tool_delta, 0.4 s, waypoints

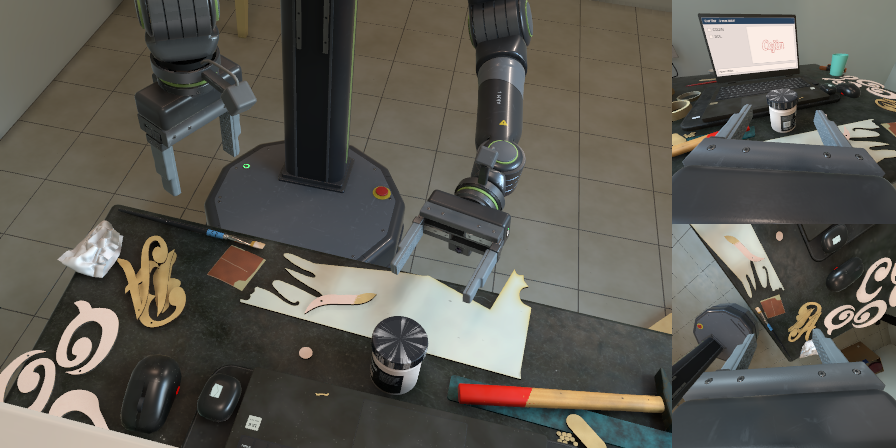R -140 552 586, 0 100 -1, -65 -1 -76, 81. L 146 685 528, -51 12 -85, -85 11 52, 90. Camera 783, 2 74 67, 100 -3 0

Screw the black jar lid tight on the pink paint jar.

R500501500500500500500 L501500500500500500500
